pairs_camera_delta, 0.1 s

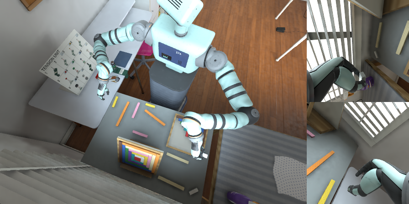R -313 -37 901, 0 40 92, -51 79 -34, 18, tips 12 18 105, 12 61 106, 6 36 62. L 238 255 661, 67 49 55, 37 -87 32, 6, tips 13 -26 104, 13 -51 105, 5 -38 53. Base. Camera 940, 0 -41 -91

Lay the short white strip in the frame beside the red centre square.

R: position x=+0 y=+0 z=+0 thumb thumb_x=+0 thumb_y=-1 thumb_z=+0 index index_x=+0 index_y=+0 index_z=+0 middle middle_x=+0 middle_y=+0 middle_z=+0 | L: position x=+1 y=-18 z=+51 rotation rx=+1.9 ry=+0.0 rz=-1.6 grip=-6 thumb thumb_x=+1 thumb_y=-10 thumb_z=-3 index index_x=+1 index_y=+9 index_z=-3 middle middle_x=+0 middle_y=+1 middle_z=+1 | base forward=+0 left=+0 turn_left=+0.0
